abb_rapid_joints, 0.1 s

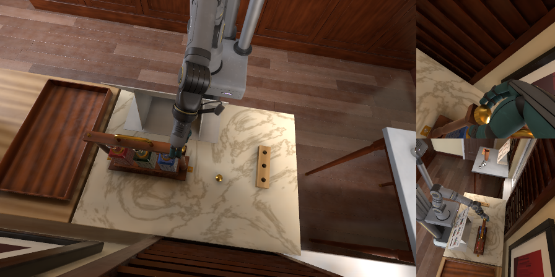R joints 5 5 5 112 -21 30 32, 511 -17 252, -2 0 -100, 96 -29 -2, 36, tips 12 15 104, 20 64 106, 5 64 105. Torso joints 574. Base. Camera 705 44 802, -39 2 -92, -13 99 8
MoveAbsJ [4.8,5.3,5.1,111.7,-21.2,30.1,32.3], vmax, fine, tool0;
g_MoveTo 36.0;
Set_thumb [12.2,15.2,104.3];
Set_index [19.6,63.8,105.7];
Set_middle [5.2,63.7,104.8];
Set_torso [573.7];
Set_base [0.0,0.0,0.0];

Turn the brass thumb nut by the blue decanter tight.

MoveAbsJ [17.2,6.0,10.3,110.9,16.1,28.1,-26.2], vmax, fine, tool0;
g_MoveTo 36.4;
Set_thumb [12.4,14.5,104.3];
Set_middle [5.2,64.3,104.6];
